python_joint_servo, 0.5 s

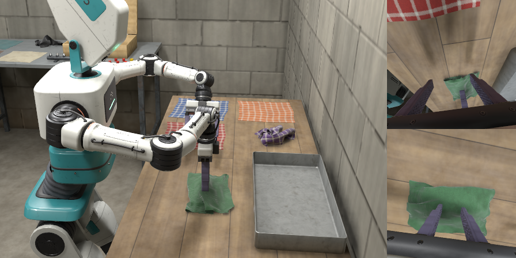R joints 83 18 -88 90 83 -90 75, 463 -40 40, 1 0 -100, 5 100 0, 50. L joints 79 60 -82 101 114 -70 -60, 447 172 91, -6 -57 -82, 100 -9 0, 99. Torso joints 333. Base. Camera 432 -1441 876, -1 91 -41, 100 1 0
right.servo_j([1.451, 0.317, -1.537, 1.572, 1.451, -1.566, 1.306])
right.gripper.move(0.050)
left.servo_j([1.379, 1.042, -1.430, 1.757, 1.991, -1.230, -1.045])
left.gripper.move(0.099)
torso.move(0.333)
base.move(0.000, 0.000, 0.000)

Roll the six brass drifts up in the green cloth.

right.servo_j([1.441, 0.328, -1.541, 1.614, 1.444, -1.565, 1.338])
left.servo_j([1.379, 1.041, -1.430, 1.756, 1.991, -1.231, -1.045])
